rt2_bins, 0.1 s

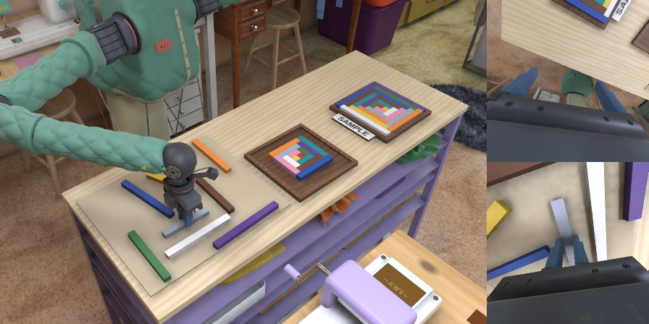R 739 -527 30, 0 0 -100, 98 -21 0, 19. L 629 301 291, 0 0 -100, 0 -100 0, 110. Camera 1384 -1063 983, -47 57 -67, 77 64 0

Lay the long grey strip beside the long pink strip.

0 128 128 129 128 128 128 215 128 128 128 128 128 128 0
